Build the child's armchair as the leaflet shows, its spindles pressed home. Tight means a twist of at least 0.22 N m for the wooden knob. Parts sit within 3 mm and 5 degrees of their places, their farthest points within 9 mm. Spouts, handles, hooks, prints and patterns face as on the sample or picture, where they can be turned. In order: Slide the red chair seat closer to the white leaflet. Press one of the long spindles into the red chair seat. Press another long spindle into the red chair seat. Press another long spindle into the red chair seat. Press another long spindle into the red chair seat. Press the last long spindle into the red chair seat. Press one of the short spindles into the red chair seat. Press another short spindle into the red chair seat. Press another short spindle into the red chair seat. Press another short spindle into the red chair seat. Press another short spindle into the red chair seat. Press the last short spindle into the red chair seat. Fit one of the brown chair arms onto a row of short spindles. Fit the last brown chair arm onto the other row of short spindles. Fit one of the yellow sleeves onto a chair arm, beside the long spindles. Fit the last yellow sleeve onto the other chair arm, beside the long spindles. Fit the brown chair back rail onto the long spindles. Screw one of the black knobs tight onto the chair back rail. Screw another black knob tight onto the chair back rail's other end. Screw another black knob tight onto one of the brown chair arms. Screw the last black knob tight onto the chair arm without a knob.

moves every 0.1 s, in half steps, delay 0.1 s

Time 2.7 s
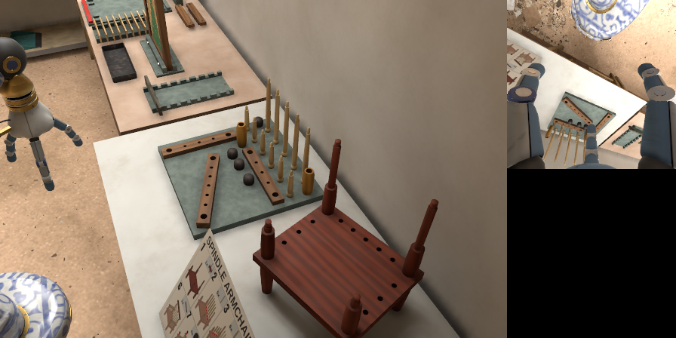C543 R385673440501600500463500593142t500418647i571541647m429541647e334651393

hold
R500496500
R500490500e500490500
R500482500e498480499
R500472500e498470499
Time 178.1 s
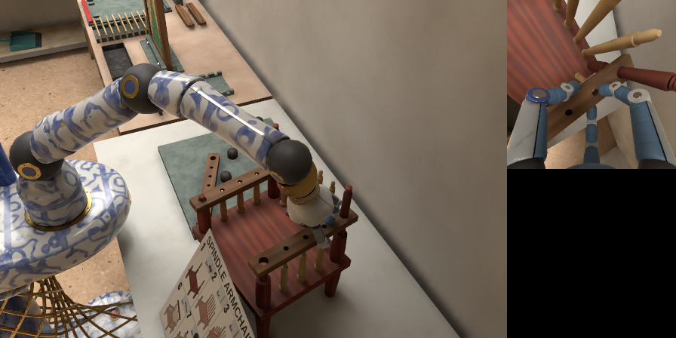C543 R533690408532592522587481455035t500472646i518510644m476514647e447627441

hold
hold
hold
R500504502500502502500
R500508502502502504500
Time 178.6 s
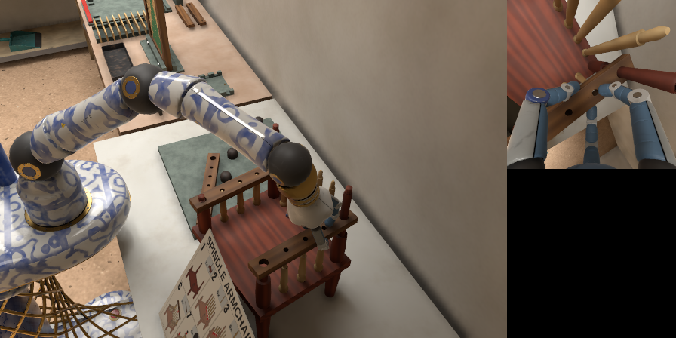C543 R533691407531592522587481455035t500472646i518510644m476514647e448627441

R500512500
R500516498
R498516500
R500514502
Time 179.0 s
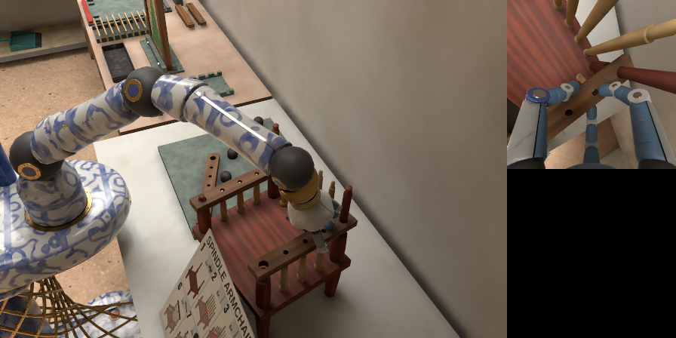C543 R533694408530593522587483454035t500472646i518510644m476514647e449629441

R500508500
R500504498
R500502500
R500502502
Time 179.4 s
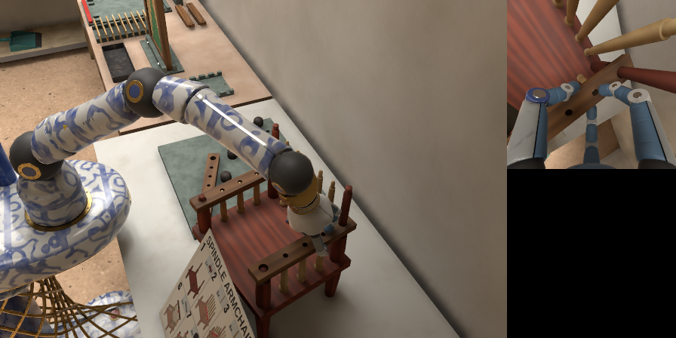C543 R534696407530593522587483454035t500472646i518510644m476514647e449629441

R500502504
R498502502
R496502500
R498502498
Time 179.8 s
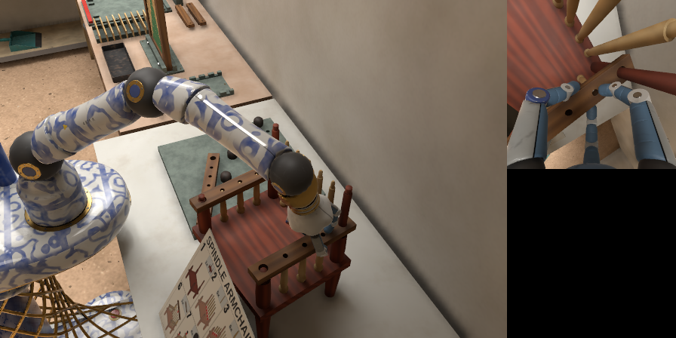C543 R533697408530593522587483454035t500472646i518510644m476514647e449629441

R500502498i496498499m508491496
R500504500i499500500m508490496
hold
R500500500
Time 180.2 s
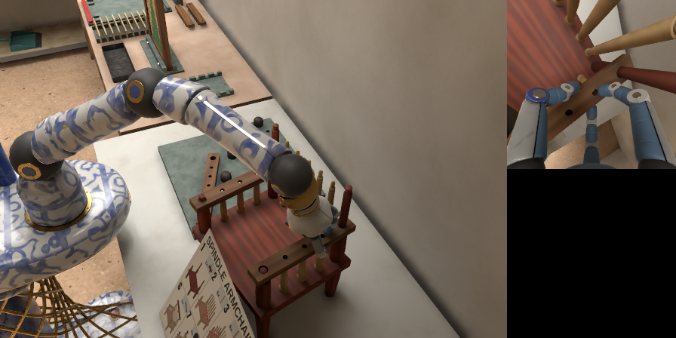C543 R533698408530593522587483454034t500472646i517510644m476514647e449629441

hold
hold
R500504500500500498500
R500508500
R500514502498502498500
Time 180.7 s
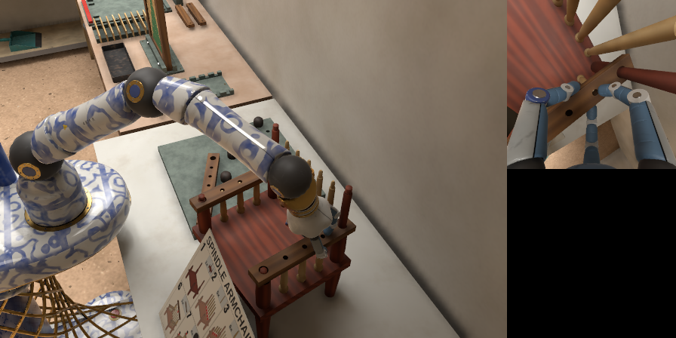C543 R533698408532592522587481454034t500472646i517510644m476515647e449629441

R500518502
R500516500500500502500
R502516500
hold
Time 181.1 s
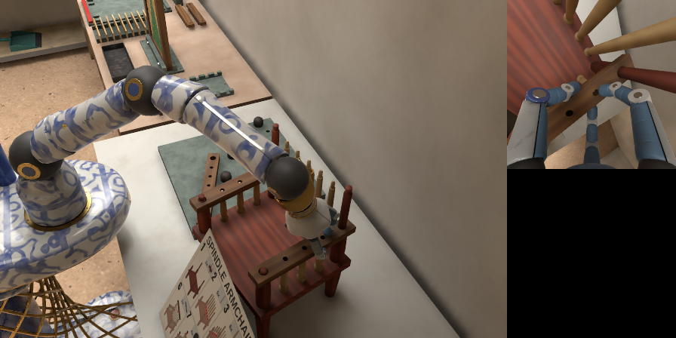C543 R533699408532592522586481454034t500472646i518510643m476515647e449629441

hold
hold
R500504502
R500500502
hold
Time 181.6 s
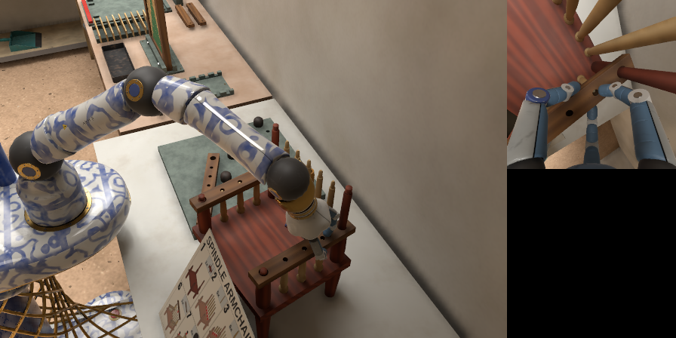C543 R533699408532592522587481454034t500472646i517510644m476515647e449629441

R500502500
R500502498
R502504498
R502504500e506508506
R502504502
R500504504
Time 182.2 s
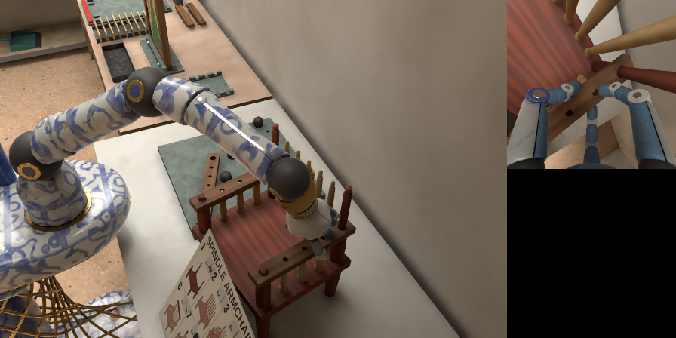C543 R534699408532592522587481454034t500472646i517510644m476515647e449630442

R500506502
hold
R500508500
R500510500
hold
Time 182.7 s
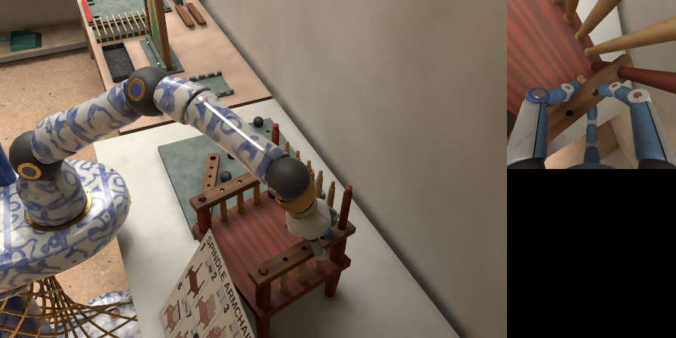C543 R533699408532592522587481454035t500472646i517510643m476515647e449629442

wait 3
R502512500
R502514500
R502516500
R502516502
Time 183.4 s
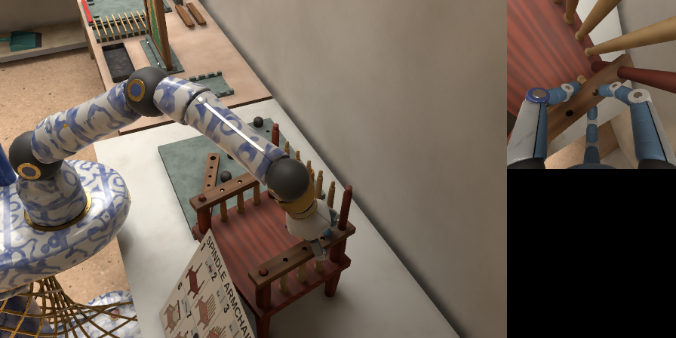C543 R533700408532592522587481454034t500472646i518510643m476515647e449630442

R500516502
hold
R502514500
hold
hold
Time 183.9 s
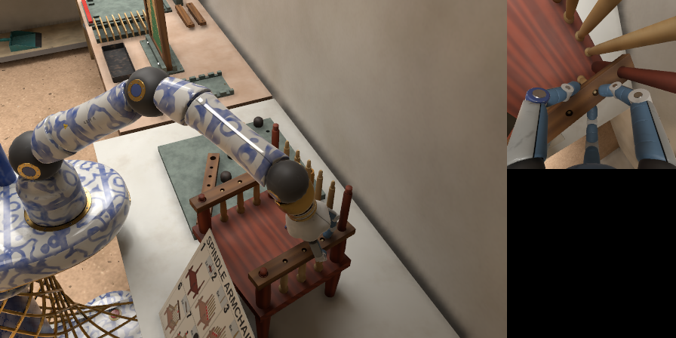C543 R533701408532592522586481454035t500472646i518510643m477515646e449630442

R502508500t500504499m504494498
R502504502t500499500i499500500m500500501
R502502500i501501500m499500500
R500498500t500499500i502501500m499501500
R500490500t500498500i503502501m498501500
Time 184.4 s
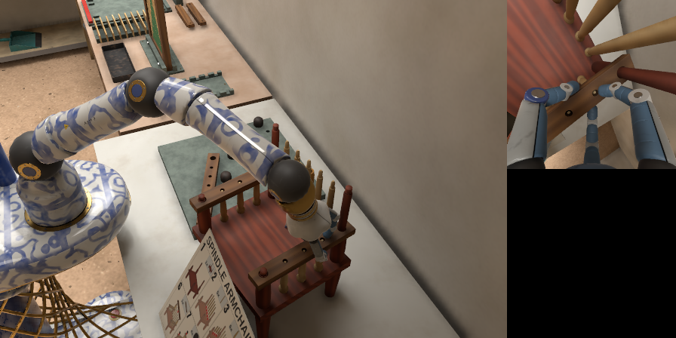C543 R533700408531592522587481454037t500470646i518511643m475516647e449630442

R500480500t500497500i503502501m498501500
R496464504t500494500i508505502m495502500
R489446509t500499500i506503502m499499499
R478430522t500501500i505503502
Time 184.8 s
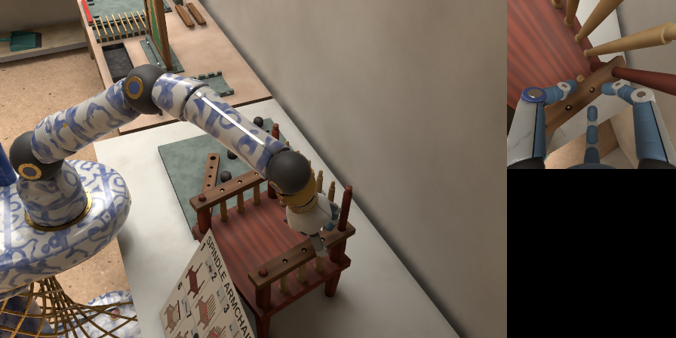C543 R533693409532592522587481454048t500466646i524514645m472518647e447626443

R465420538
R454414549i502501501m500499500
R452414559e442442548
R467426572496498502500
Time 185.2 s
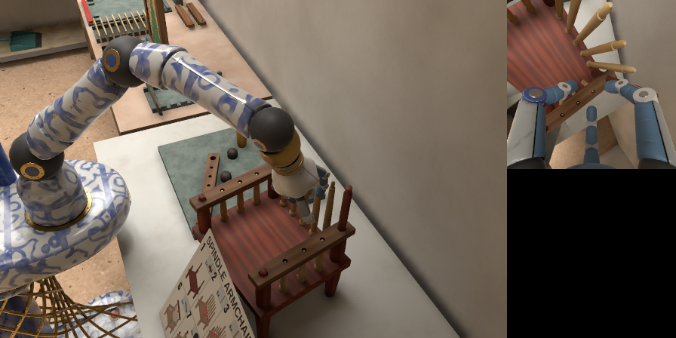C543 R522672421532592521586481453047t500468646i527516646m472516646e436613451

R490444585494498504500
R517464599492498505500
R538480607487498507500
R546492612487498507500
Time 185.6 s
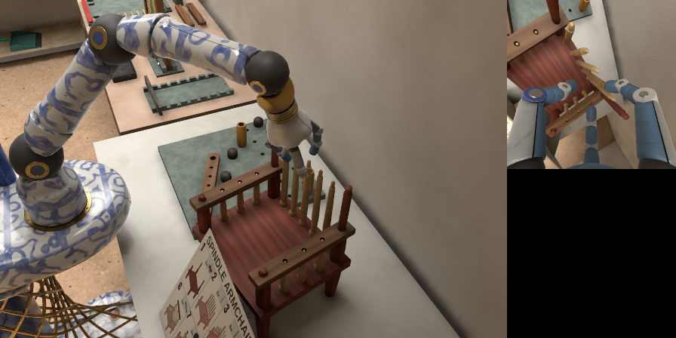C543 R526665440529595515588481456047t500468646i527516646m472516646e433612461

R546502612490498505500
R537522603490498503500
R527546594492498503500
R518570586494498502500e514538551
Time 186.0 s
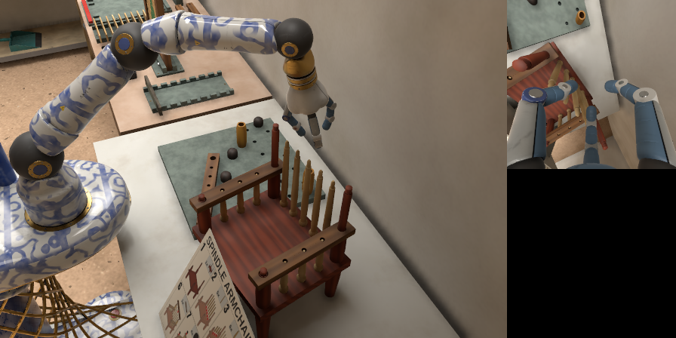C543 R534670463524597507589481459047t500468646i527516646m472516646e439622470

R513590575494498502500e506538555
R507596573494498502500e504538552
R507598573496498502500
R507598573496500502500
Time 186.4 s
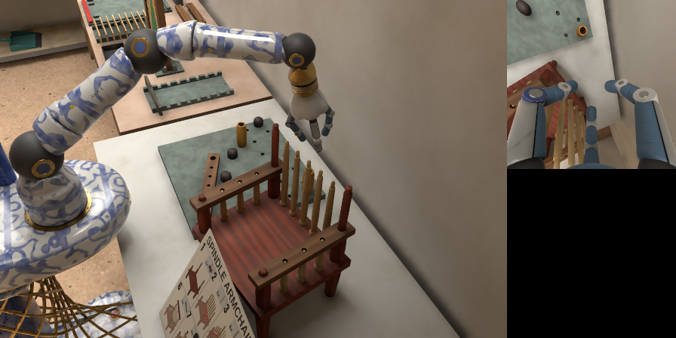C543 R537691480523597503590481461047t500468646i527516646m472516646e441631482

R507598573494500502500
R507598573494498502500
R507598571496498502500
R506594559496500500500
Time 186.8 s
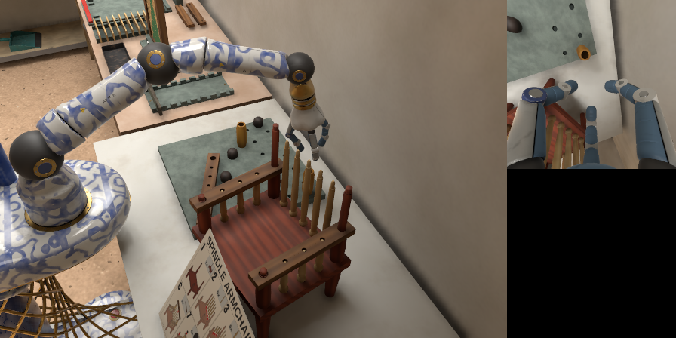C543 R538713496521598499590480462047t500468646i527516646m472516646e445645489

R505584546498500500500
R502562530
R501542514500498500500
R500522504
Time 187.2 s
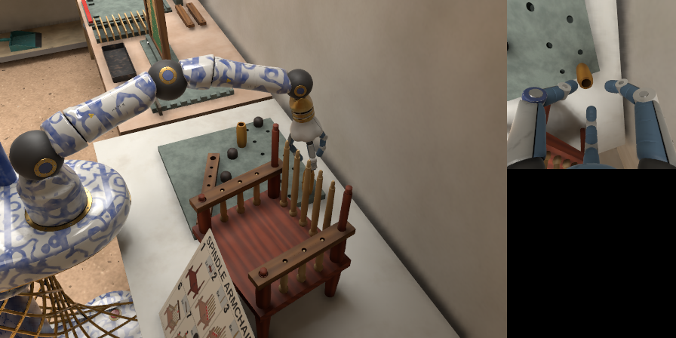C543 R539728503520598497591480463047t500468646i527516646m472516646e447655491

R500510500
hold
hold
R500500500
hold
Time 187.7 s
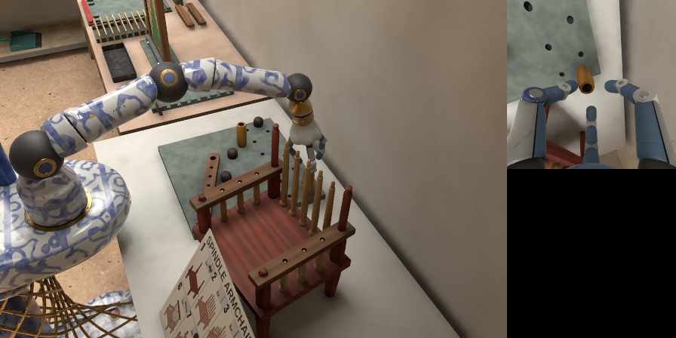C543 R539729503520598498591480463047t500468646i527516646m472516646e447656491

hold
hold
R498508496500502500500
R498518494
R498532494e499518508
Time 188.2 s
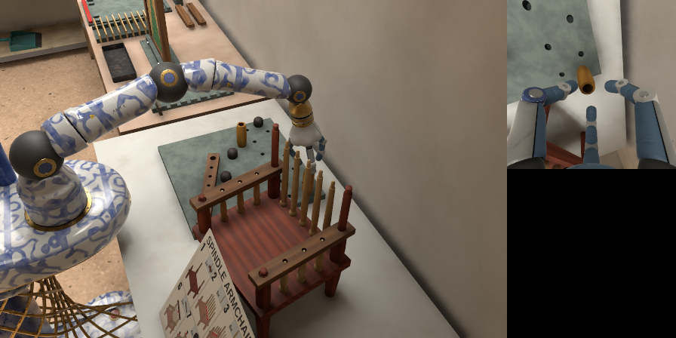C543 R539731503520598497590480462047t500468646i527516646m472516646e447656492

R498544496t500502500i498499500m502499500
R498550500t500504500i496498500m504498500
R500550500t500504500
R500544498t500504500i496498500m504498500
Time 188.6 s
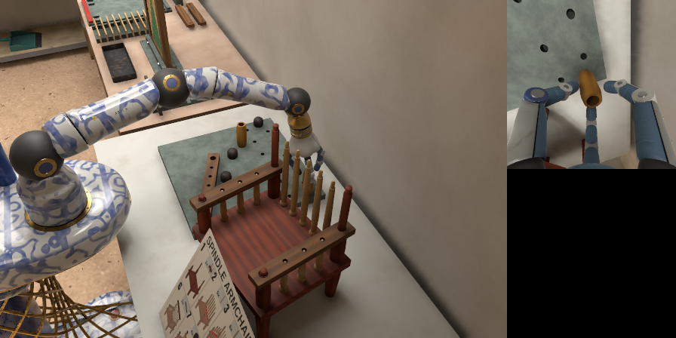C543 R539742502520598497590480462041t500471646i524514646m475514646e448662492

R500536500t500504500i496497500m504498500
R498522500t500504500i496497500m504498500
R500508500t500504500i496497500m504498500
R500500500t500504500i496498500m504498500
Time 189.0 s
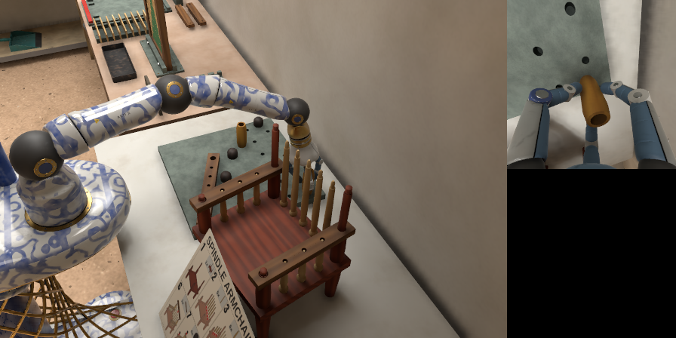C543 R539747502520598497590480462031t500476646i520511647m479512646e448665492

Rt500504500i496498500m504498500
Rt500502500i497498499m503498499
Rt500506497i491495495m509495495
Rt500510495i486492492m514492492
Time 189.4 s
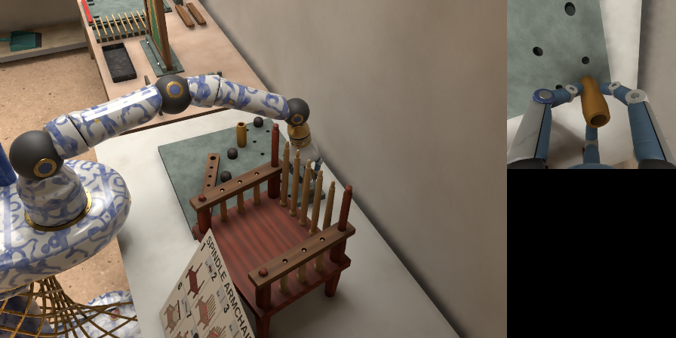C543 R539747502520598497590480462027t500478647i518510647m481511646e448665492

Rt500511495i485492492m515491492
Ri486493493m514492493
R500492500
R500482500
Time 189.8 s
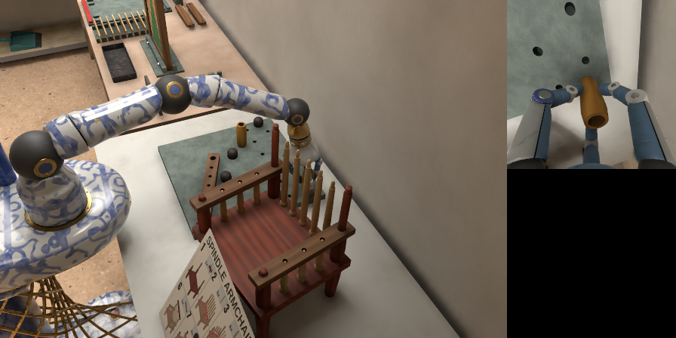C543 R539746502520598497590480462026t500479646i518510646m481511646e448665492

R498466498
R494448496500502500500
R489426491500504500500
R483410485500506500500
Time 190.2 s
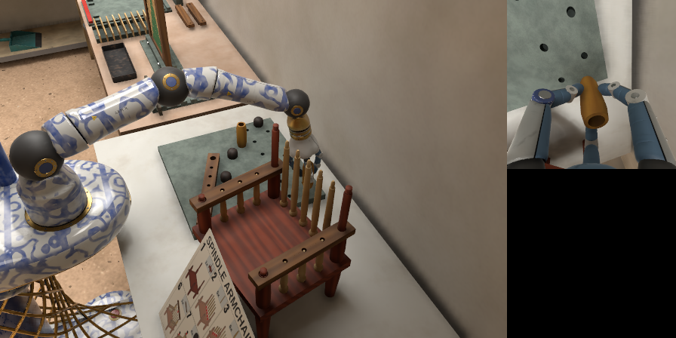C543 R537736501521598497590480461026t500479646i518510646m481511646e446656493

R478398478500508502500
R474390476500508502500e467432506
R474388474500510502500
R474388476500512502500
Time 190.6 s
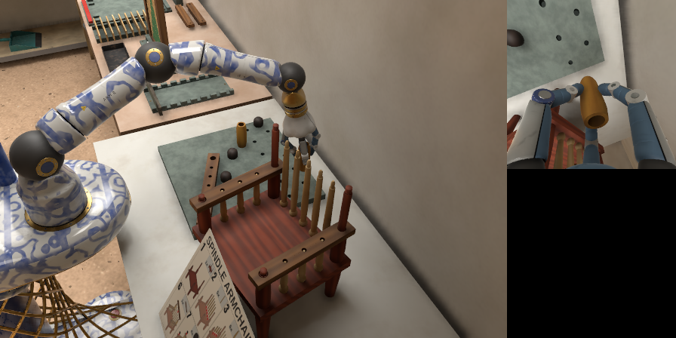C543 R532712496520598497587481455026t500479646i518510646m481511646e439640494

R474388474500518502500
R474388472498526502500
R474388470500538504500
R476388468502546504500
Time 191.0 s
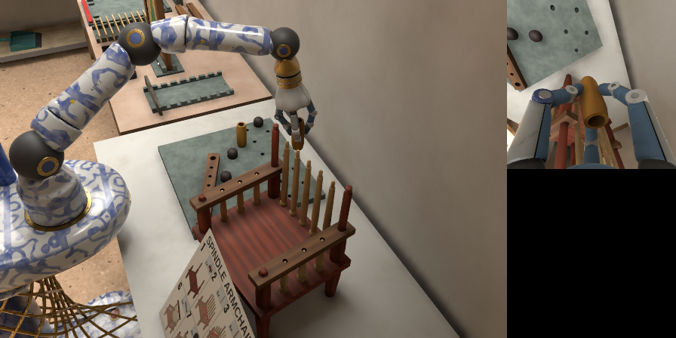C543 R526687490518598494577482438026t500479646i518510646m481511646e433629491

R478388466500550504500
R476390466500552504500
R473396462502550504500e514490467
R471406456502544504500
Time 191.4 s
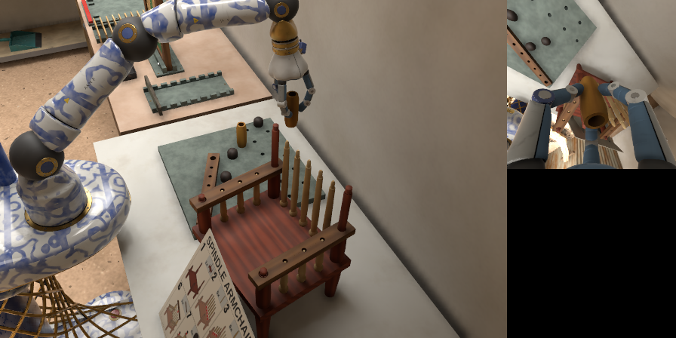C543 R520663482512599489549485414026t500479646i518510646m481511646e434624484

R468432449500534504500
R466458443500522502500
R471482454500510502500
R480498468
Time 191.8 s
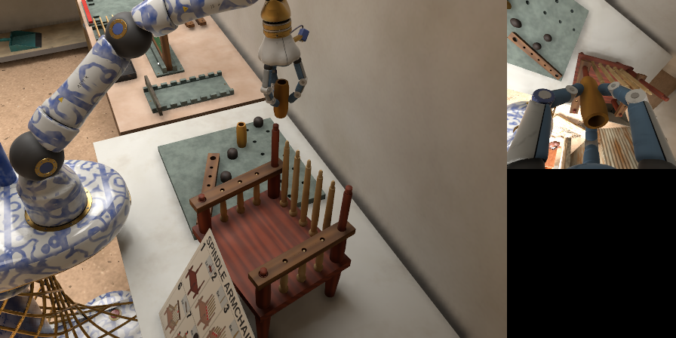C543 R513653471509599488533486407026t500479646i518510646m481511646e431618481

R491506483
R496504494
hold
hold
hold
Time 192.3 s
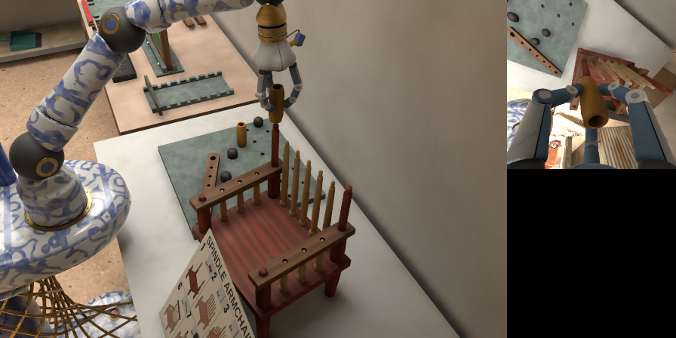C543 R511654469508599488533486407026t500479646i518510646m481511646e429617481

R500502498t500511495i487494494
R500506498
R500508500498500498500
R498508500
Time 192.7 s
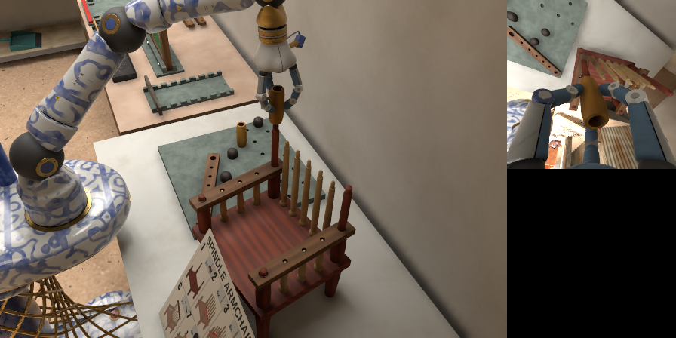C543 R512655468509599487533485407026t500479646i518510646m481511646e428617482

R498510500
R500512500
R500514500
R500516500
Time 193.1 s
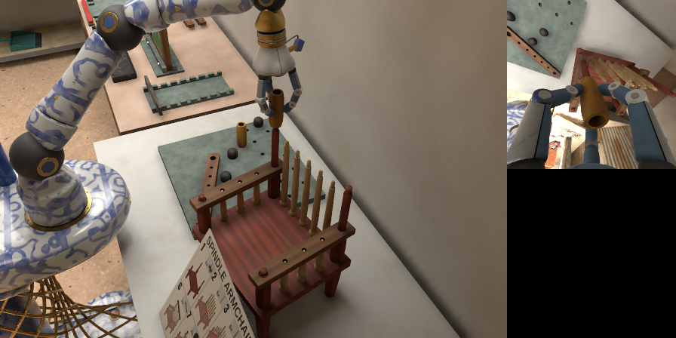C543 R511658468509599487533485407026t500479646i517510646m481511646e427617484

R498516498
R498512500
R500508500
R502506498
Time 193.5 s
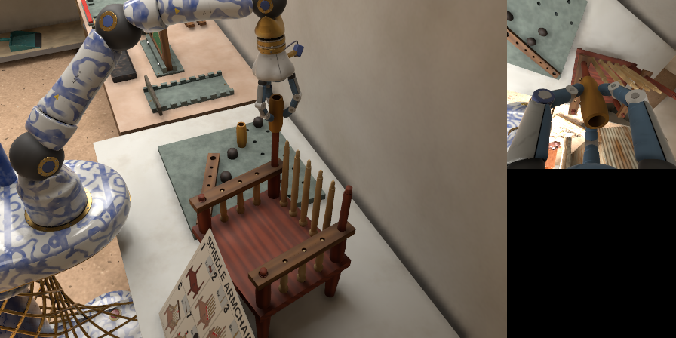C543 R511661468509599487533485407026t500479646i517510646m481511646e427617485

R502502500
R500502502
R498502502
R498502500
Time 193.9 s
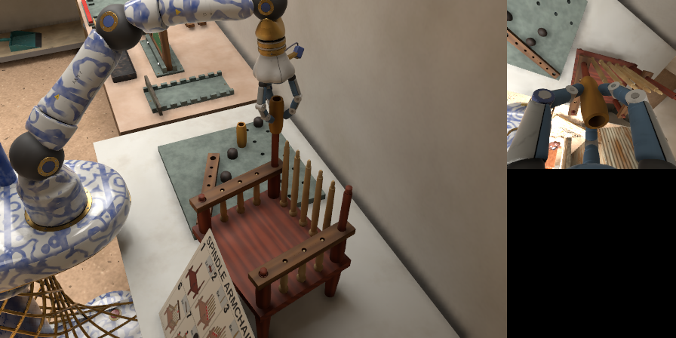C543 R511662469509599487533485407026t500479646i517510646m481511646e427617485

hold
R498502498
R500504498
R500504500
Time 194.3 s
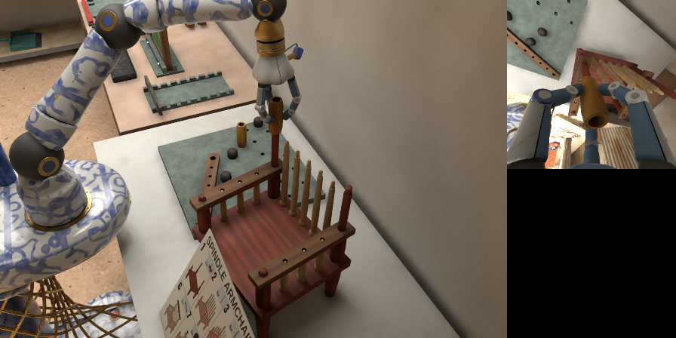C543 R511662468509599487533485407026t500479646i517510646m481511646e426617485

R500502500
R500500500
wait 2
R500512500
R500524500
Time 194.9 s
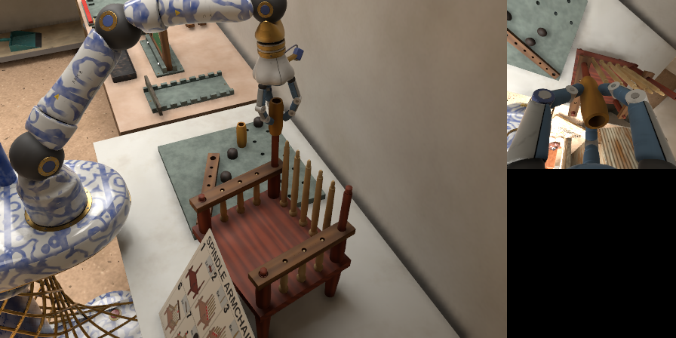C543 R511663468509599487533485407026t500479646i518510646m481511646e426617485

R500534500
R500542500e493510520
R498546500
R500548500
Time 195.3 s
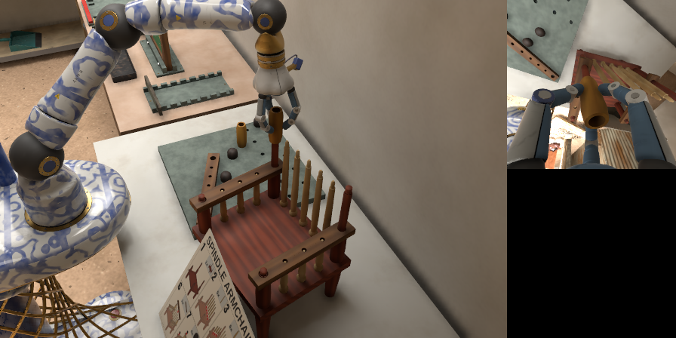C543 R511672468509599487533485407026t500479646i518510646m481511646e426619489

R500546500
R498546500
R498544500498502498500
R500542500
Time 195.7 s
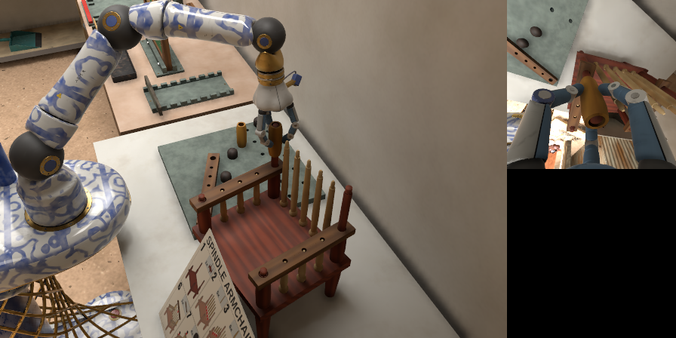C543 R511682468509599487533485407026t500479646i518510646m481511646e425621491

R500532500500500500500
R500522498
R500514500
R500508500
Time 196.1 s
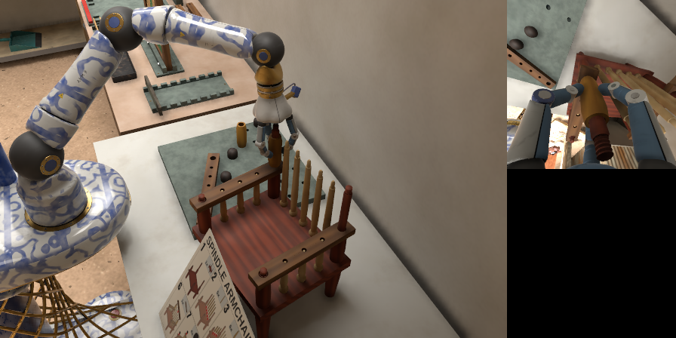C543 R511689468509599487532484407026t500479646i518510646m481511646e426622492

hold
hold
Ri486495494
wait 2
Rt500505498i493497497m507496497
Rt500499500i500499500m501500500
R500500498i501500500m499500500
R500498498t500499500i501501500m499501500
R500490500t500498500i501501500m498501500
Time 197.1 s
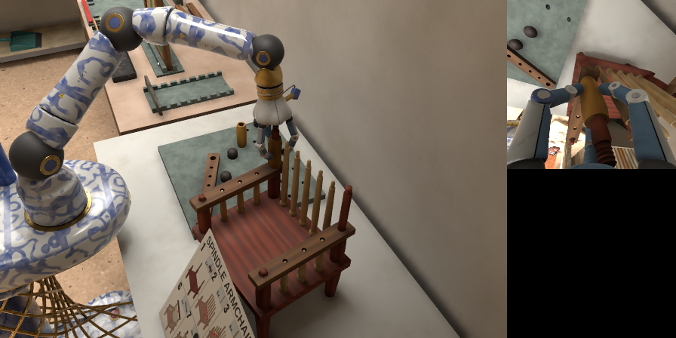C543 R511689468509599487532484407029t500477646i519510646m480512646e426622492

R500480500t500497500i502502500m498501500
R500466500t500493500i506504500m495503500
R500452500t500497500i504502500m498501500
R500442502t500495500i506503500m495503500e497490492
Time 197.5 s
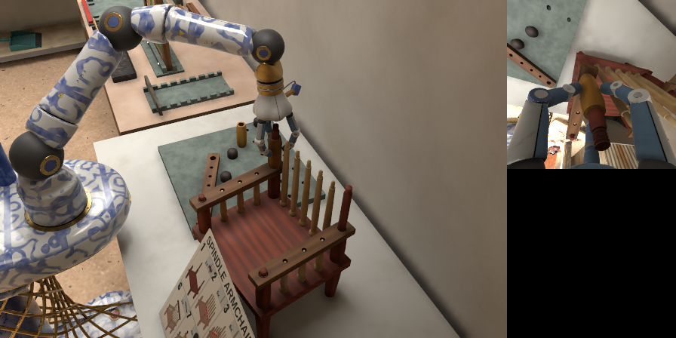C543 R512684468510599487532484407038t500472646i523513646m476514646e425620491

R497440508e496492494
R490446527e490490499
R482454549500498500500e481492507
R474478574502494500500e473494518
